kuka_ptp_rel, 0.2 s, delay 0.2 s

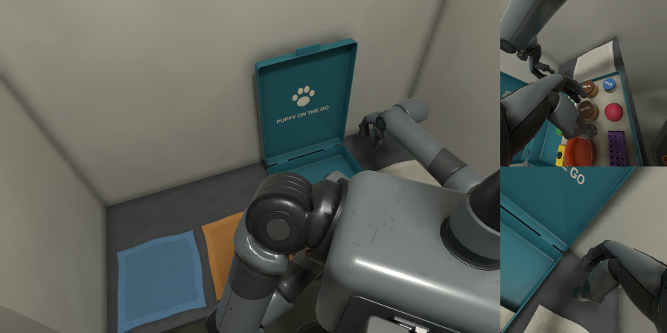R joints 51 -5 -38 48 28 -51 2, 668 120 119, 0 0 -100, 74 67 0, 44, tips 17 17 124, 26 77 125, 6 77 125, -13 40 67. L joints -31 17 -38 143 -10 -73 7, 333 113 154, -1 2 -100, -92 38 2, 60, tips 17 -9 123, 27 -85 125, 6 -85 125, -13 -40 66. Torso joints 753. Base. Camera -183 136 930, 57 31 -76, 38 -92 -9

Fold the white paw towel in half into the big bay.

R: PTP_REL {A1 0.06, A2 -0.03, A3 0.00, A4 -0.11, A5 0.04, A6 0.03, A7 -0.02}
R: GRIP(44.4)
L: PTP_REL {A1 5.30, A2 2.83, A3 -1.21, A4 -1.66, A5 0.33, A6 -2.22, A7 8.02}
L: GRIP(60.4)
